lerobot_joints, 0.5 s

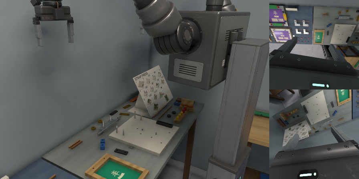R joints 155 2 -121 112 -37 50 -154, 387 -28 595, 0 0 -100, 0 100 0, 110. L joints -15 139 16 104 -69 44 127, 429 476 586, 0 0 -100, 0 -100 0, 110. Torso joints 928. Base. Camera -309 884 703, 61 -71 -36, -75 -66 2
{"right_j1.pos": 154.5, "right_j2.pos": 2.5, "right_j3.pos": -121.1, "right_j4.pos": 112.0, "right_j5.pos": -37.1, "right_j6.pos": 50.0, "right_j7.pos": -154.2, "right_grip.pos": 100, "left_j1.pos": -15.0, "left_j2.pos": 139.3, "left_j3.pos": 16.0, "left_j4.pos": 104.4, "left_j5.pos": -69.5, "left_j6.pos": 43.8, "left_j7.pos": 126.7, "left_grip.pos": 100, "t1.pos": 927.9, "forward.pos": 0.0, "left.pos": 0.0, "turn_left.pos": 0.0}

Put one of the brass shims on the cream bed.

{"right_j1.pos": 154.6, "right_j2.pos": 2.5, "right_j3.pos": -120.9, "right_j4.pos": 112.2, "right_j5.pos": -37.1, "right_j6.pos": 49.8, "right_j7.pos": -153.9, "right_grip.pos": 100, "left_j1.pos": -14.4, "left_j2.pos": 139.1, "left_j3.pos": 15.9, "left_j4.pos": 104.7, "left_j5.pos": -69.7, "left_j6.pos": 43.7, "left_j7.pos": 126.6, "left_grip.pos": 100, "t1.pos": 927.9, "forward.pos": -2.6, "left.pos": -0.1, "turn_left.pos": 10.4}
